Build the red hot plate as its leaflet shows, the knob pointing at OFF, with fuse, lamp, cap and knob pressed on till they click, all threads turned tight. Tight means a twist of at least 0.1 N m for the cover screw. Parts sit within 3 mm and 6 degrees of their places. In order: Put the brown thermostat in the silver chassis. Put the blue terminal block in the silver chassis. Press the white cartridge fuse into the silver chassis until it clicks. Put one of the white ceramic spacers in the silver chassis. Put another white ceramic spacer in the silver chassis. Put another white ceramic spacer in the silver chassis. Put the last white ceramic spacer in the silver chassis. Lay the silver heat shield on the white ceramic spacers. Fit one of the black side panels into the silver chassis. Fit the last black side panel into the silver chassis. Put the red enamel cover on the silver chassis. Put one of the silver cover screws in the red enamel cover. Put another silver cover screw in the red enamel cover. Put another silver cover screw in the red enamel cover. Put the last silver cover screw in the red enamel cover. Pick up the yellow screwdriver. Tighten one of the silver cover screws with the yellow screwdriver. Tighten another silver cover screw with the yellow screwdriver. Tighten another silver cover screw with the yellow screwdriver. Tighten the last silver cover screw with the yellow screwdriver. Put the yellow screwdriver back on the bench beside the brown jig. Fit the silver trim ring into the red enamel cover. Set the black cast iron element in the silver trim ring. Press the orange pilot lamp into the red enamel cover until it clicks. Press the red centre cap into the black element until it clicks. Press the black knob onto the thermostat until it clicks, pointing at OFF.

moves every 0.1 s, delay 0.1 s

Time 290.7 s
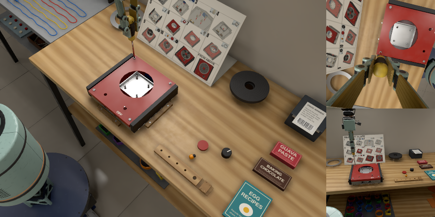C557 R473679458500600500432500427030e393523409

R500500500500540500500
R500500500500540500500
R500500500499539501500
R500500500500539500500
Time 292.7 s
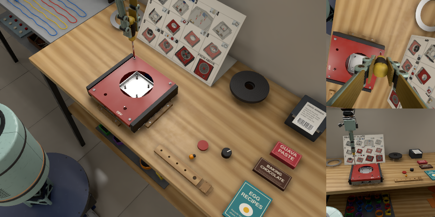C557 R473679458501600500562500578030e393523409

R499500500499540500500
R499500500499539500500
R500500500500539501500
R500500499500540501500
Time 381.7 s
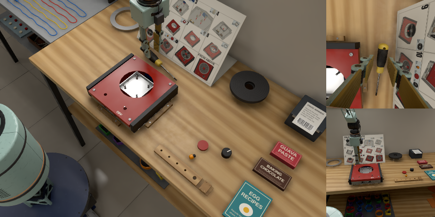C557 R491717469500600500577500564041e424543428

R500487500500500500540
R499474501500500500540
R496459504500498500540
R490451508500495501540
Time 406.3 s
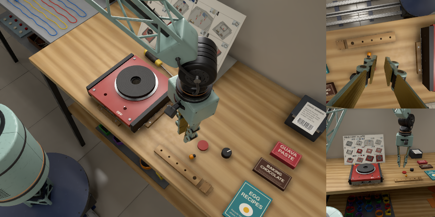C557 R522705362498600502452498588023e434540369

R512536484498508498500
R504534494
R501526498498501498500
R500513500
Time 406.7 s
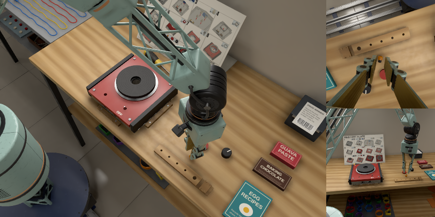C557 R526719355498600501462498593023e445549364

hold
R500501501
hold
hold
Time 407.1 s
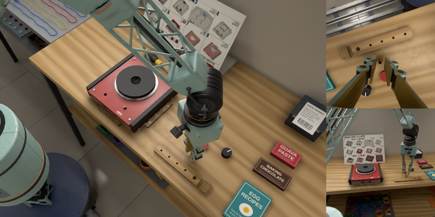C557 R526721356500600500462500593023e446550365

hold
R500508500
R500516499500499500500
R501517499
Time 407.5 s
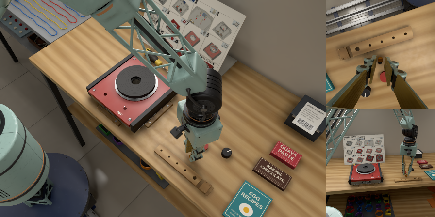C557 R526723356500600500462500593023e447551365

R500511500
R500505500
R500502500
hold
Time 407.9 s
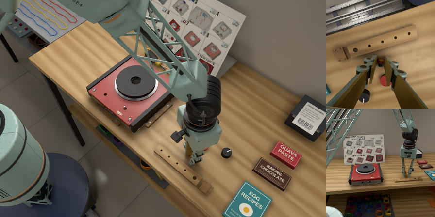C557 R526728355500600500461500592023e450554364

hold
R500500500500500500485
hold
hold
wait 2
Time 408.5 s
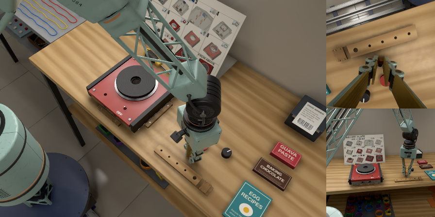C557 R526728355500600500461500592015e450553364

hold
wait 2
R501496501500495500500
R502493502500488500500
R503494504500480500500
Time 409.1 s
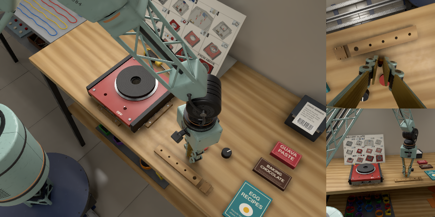C557 R527727356500600500459500591014e450553364

R504498505500475500500
R504501504500477500500
R504502503500483500500
R503502502500489499500
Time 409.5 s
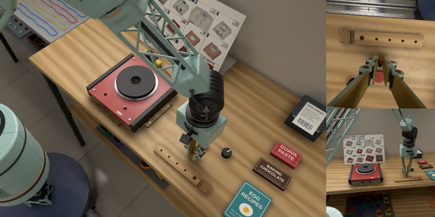C557 R528726358500600500429500570014e450553366

R501502501500493499500
R500503500500495499500
R501504500500496500500
R501503500
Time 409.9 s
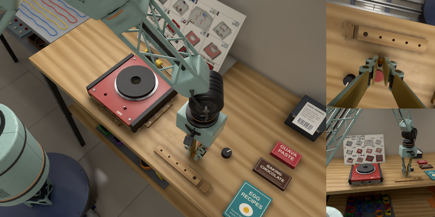C557 R529727358501600500422501562014e450554366

hold
hold
R499500500500500500512
hold
R500500500
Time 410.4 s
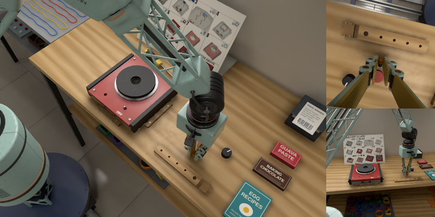C557 R529728358500600500421501561015e451554366

hold
R500498500
R499488498502500499500
R497479496504500497500
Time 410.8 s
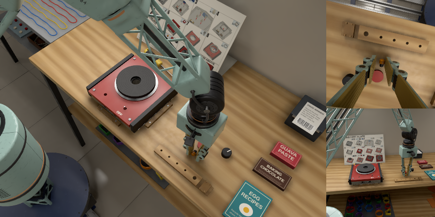C557 R529727358500600500421501561026e451554366

R494483493507500496500
R494493493508500495500
R496499493506500496500
hold
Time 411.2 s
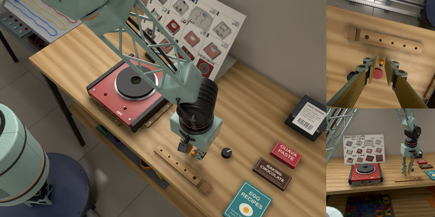C557 R527721355507599509421500561026e444549361

hold
hold
R498507501
R497514502
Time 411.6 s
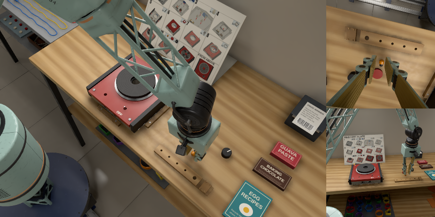C557 R526721355508599510421500561026e443548359

R498514502
R499509501
R500508500
R500508500
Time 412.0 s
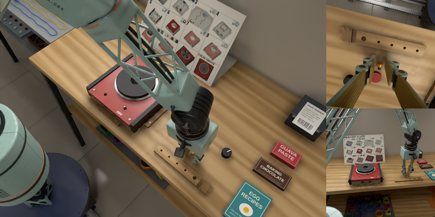C557 R526726356508599510421500561026e446550359

hold
hold
hold
R500501500500499500490
R500501500500499500490
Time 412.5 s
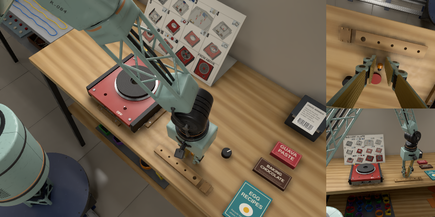C557 R526728356508599510421500561026e447551359

R500501500500500500490
R500501500500500500490
hold
hold
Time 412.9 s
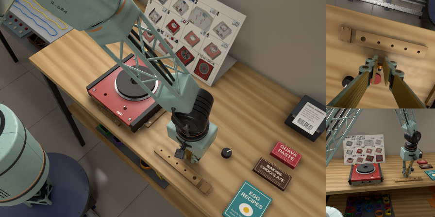C557 R526728356508599510420500561015e447551359

hold
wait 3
R500487500
R498471501499500501500
R489455507495496503500
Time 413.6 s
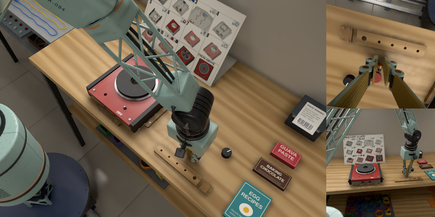C557 R526724356508599510420500561014e446550359

R481453515491492506500
R470464522485488510500
R464481526481485512500
R463492528480484512500
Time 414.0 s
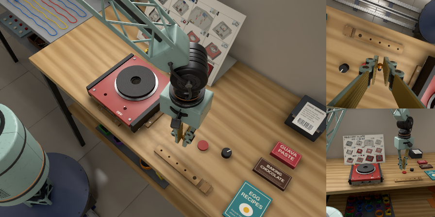C557 R516707363500600496413502549014e434540369

R464494528480484510500
R465496527480485508500
R465498526480485507500
R467498525480486506500
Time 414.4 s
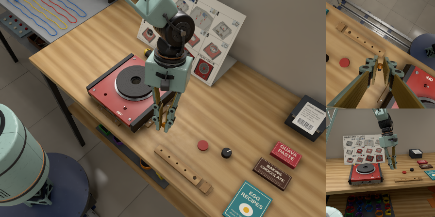C557 R500705375492594466404502527014e429537388

R468497524481487505500
R469497524482487504500
R469498523482487503500
R469498523482487501500
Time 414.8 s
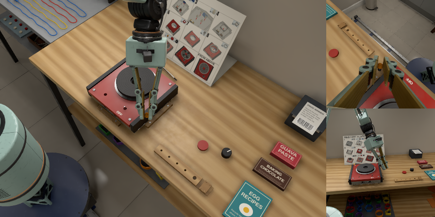C557 R488703384497583444400502508014e426538408

R469498524482488501500
R470497524483488500500
R472498522483488499500
R471497521483489498500
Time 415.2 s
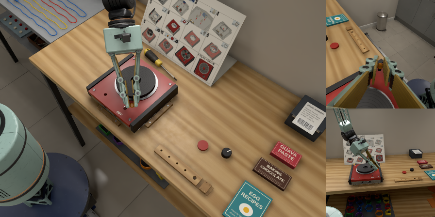C557 R473702395512563423401501485014e421542429

R471498522484489497500
R472498522484489497500
R472497522484489496500
R472497522485489495500
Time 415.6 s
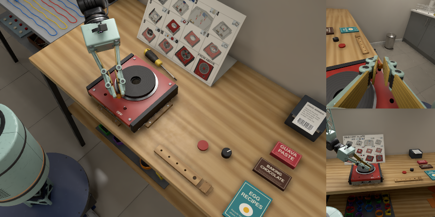C557 R461701405531542415406501466014e415550452

R472499521485490494500
R474507519486491494500
R477516518487492494500
R481522514490494495500
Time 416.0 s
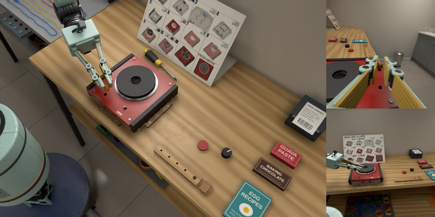C557 R449702414549520415413501450014e406564478

R490525508495497498500
R498521501
R501512499
hold
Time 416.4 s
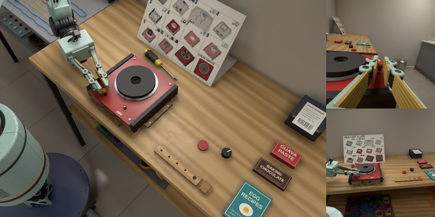C557 R446711417554511416416500446014e405583496

hold
hold
R499503500
R500505500
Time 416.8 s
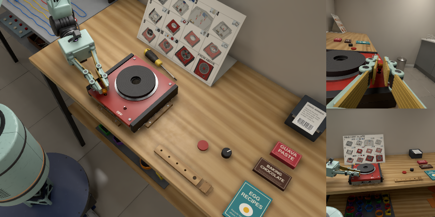C557 R446711417553513416416500446014e405582495

R500506500
R500507500
R500507500
R500506500
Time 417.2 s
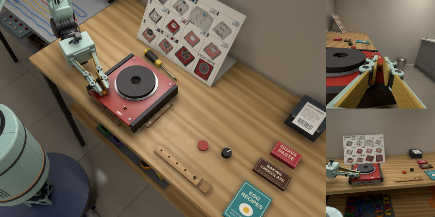C557 R446714417553513416416500446014e406585497

R500506500
R500506500
R500506500
R500505500502500501500
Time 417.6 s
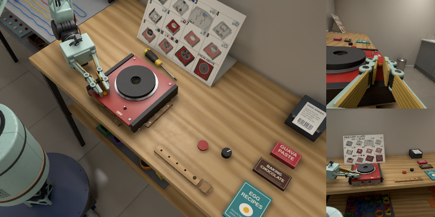C557 R446715417553511416416500446015e406588499

hold
hold
R500501500
R500498500
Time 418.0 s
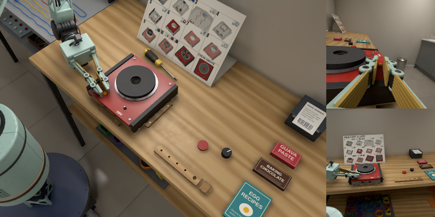C557 R446716417554512416416500446014e406588499

hold
hold
R500498500499500499510
R499498500499500499509
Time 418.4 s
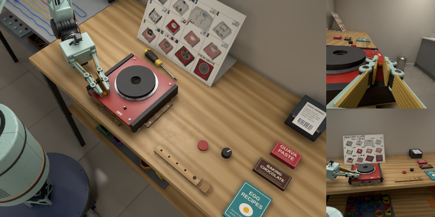C557 R446715417553514416416500446014e406586497

hold
hold
hold
hold
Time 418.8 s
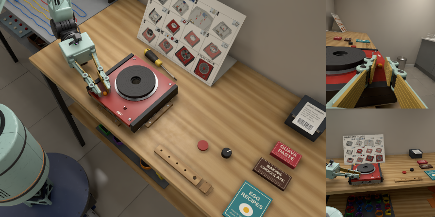C557 R446715417553513416416500446024e406586498

R501499500
R501491500
R500485500
R499489500
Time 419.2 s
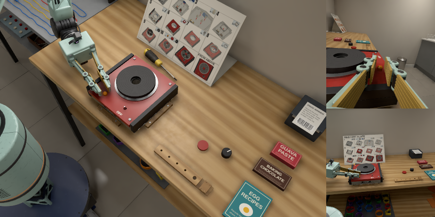C557 R446712417553513416416500446024e406585497

hold
hold
R500500500
R500498500500500500528
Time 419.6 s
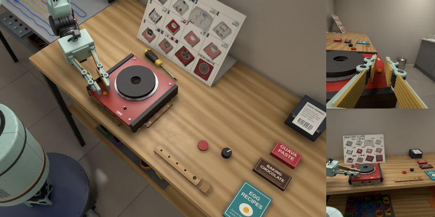C557 R446711417553513416416500446024e404582495

R501488499
R505478497502501501500
R517479491507505504500
R529486484511510506500
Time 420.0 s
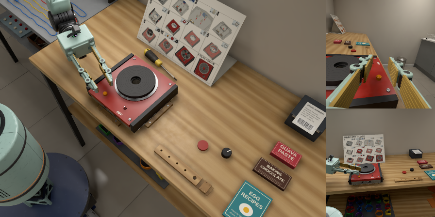C557 R447704416552516416415500447051e403575490

R535492480513512507500
R535496480514511507500
R535499480515510506500
R536501481515510505500
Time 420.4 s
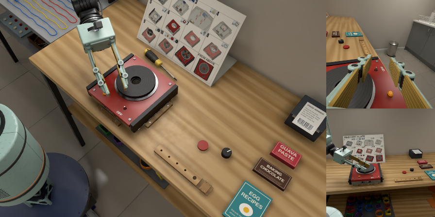C557 R462701408533538414407500464052e414556463

R535501480516510504500
R535501481516510503500
R536500480516510503500
R537501481517510502500
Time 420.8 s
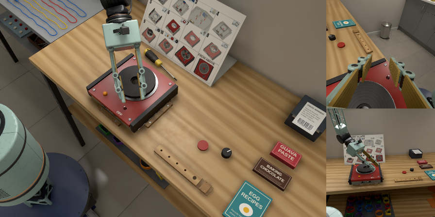C557 R477701399514559421402499482052e422546438

R537501480517510501500
R537501479518511500500
R539501479518511499500
R540500478518512498500
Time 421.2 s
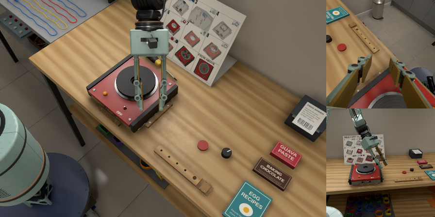C557 R494702390499578437400499500052e428542417

R541501479519512497500
R542501477520512496500
R543500476520513495500
R546501476520514494500
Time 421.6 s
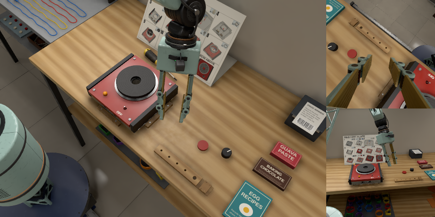C557 R512702380491592462402499520052e435542398

R547503476521514492500
R544511477520514491500
R538520480517512492500
R527531486512508493500
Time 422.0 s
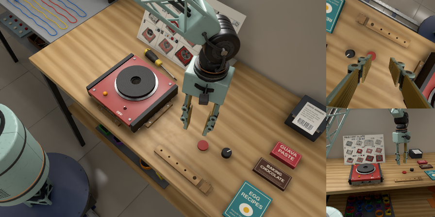C557 R531704370495599491409499541052e442546379

R514536493506505495500
R505533499502502496500
R501525501
R498513501
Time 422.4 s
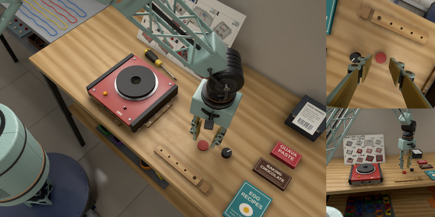C557 R537718366499600500411499546052e451553371

hold
hold
hold
hold
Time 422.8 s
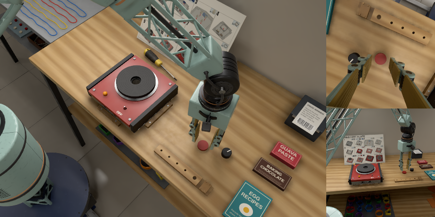C557 R537720367500600500411500546052e451554371

hold
R500508500
R500516500
R501517500
R500511500
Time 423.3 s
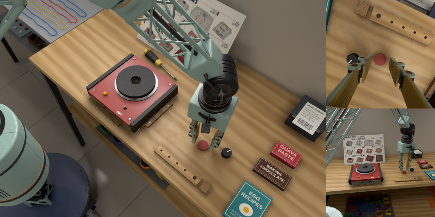C557 R537724367500600500411500546052e453556371

R500505500
hold
R500500500
hold
R500501500501500500478
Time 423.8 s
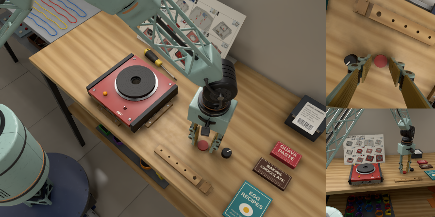C557 R537726367500600500411500546052e455557371

hold
R500500500500500500500
hold
hold
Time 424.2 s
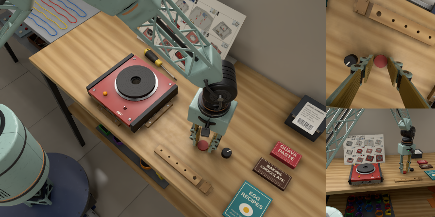C557 R537727367500600500411500546038e455557371

hold
hold
R500500500500500500490
hold
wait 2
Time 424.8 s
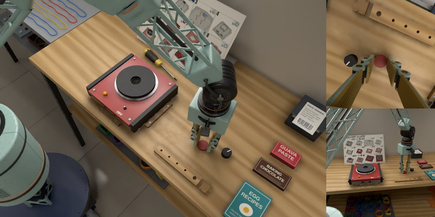C557 R537727367500600500411500546037e455557371

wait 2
R500487500
R498473502
R490459509
R482456517
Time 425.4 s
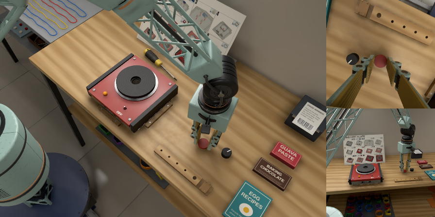C557 R537721367500600500411500546037e452554371

R470465529
R461479538
R455488543
R453490544
